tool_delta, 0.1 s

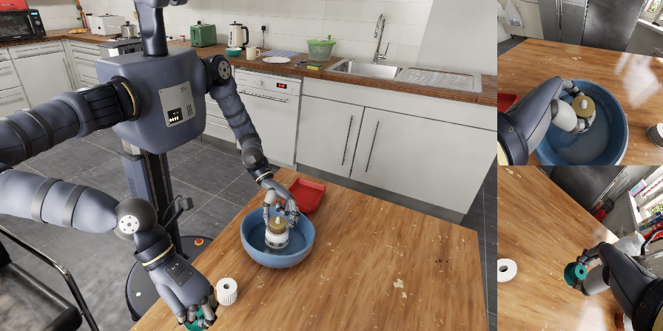R -98 537 339, 0 100 0, 83 0 -55, 23, tips 15 27 124, 24 65 126, 6 65 125, -10 43 56, -22 42 51. L 89 607 666, -14 72 -68, -98 0 20, 46, tips 14 -17 124, 23 -77 125, 6 -80 126, -10 -40 62, -21 -39 56. Base. Camera 689, 0 52 85, 100 0 0

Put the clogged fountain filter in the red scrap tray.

R500500500500500500485t502520494i498489497m500491496r500500500l500500500 L506500494500500500485t502475494i499512498m499518495r500500497l501500499 B500500500
